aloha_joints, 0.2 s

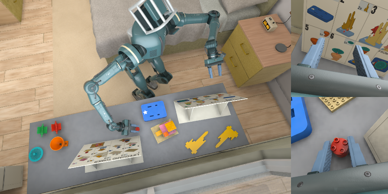R joints 68 97 -109 85 -6 45 -113, 374 -502 21, 59 56 -58, 68 -73 -1, 30. L joints 88 51 -78 115 -121 55 43, 553 114 259, 71 -41 -57, -50 -87 1, 55. Torso joints 295. Base. Camera 585 -601 1256, -26 25 -93, 73 69 -2
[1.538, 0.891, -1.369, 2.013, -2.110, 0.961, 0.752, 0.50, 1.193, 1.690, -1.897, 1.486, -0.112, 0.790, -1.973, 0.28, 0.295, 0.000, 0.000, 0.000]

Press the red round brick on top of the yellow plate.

[1.538, 0.892, -1.369, 2.013, -2.110, 0.961, 0.752, 0.50, 1.194, 1.708, -1.872, 1.503, -0.144, 0.793, -1.939, 0.16, 0.295, 0.000, 0.000, 0.000]
